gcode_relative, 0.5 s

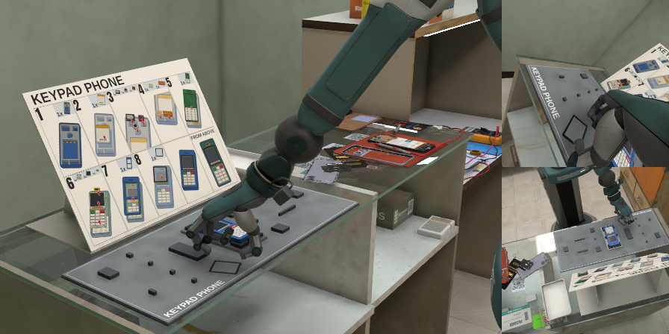R 562 159 22, 0 2 -100, 97 25 1, 30, tips 16 16 107, 16 78 107, 6 44 74. Camera 74 1033 534, 43 -84 -33, -89 -45 -1

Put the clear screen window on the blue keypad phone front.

G91 G1 X0.3 Y1.7 Z-0.1 A-0.7 B0.2 C0.7 S30.0
